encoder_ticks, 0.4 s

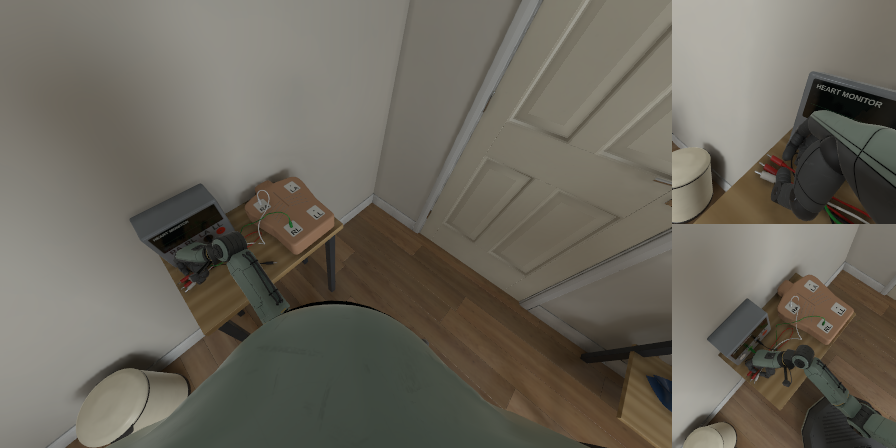R joints -39 13 103 34 -75 -8, 424 473 42, -26 36 -90, 55 82 18, 5, tips 22 39 128, 24 73 130, 8 53 89, -14 49 80. Torso joints 557. Base. Camera 104 -2 749, 60 -2 -80, -3 -100 0
1609,2191,3224,2431,1195,1957,5,22,39,128,24,73,130,8,53,89,-14,49,80,557,0,0,2048

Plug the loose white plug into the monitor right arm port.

1624,2189,3192,2479,1216,1955,5,22,39,128,24,73,130,8,53,89,-14,49,80,558,0,0,2048
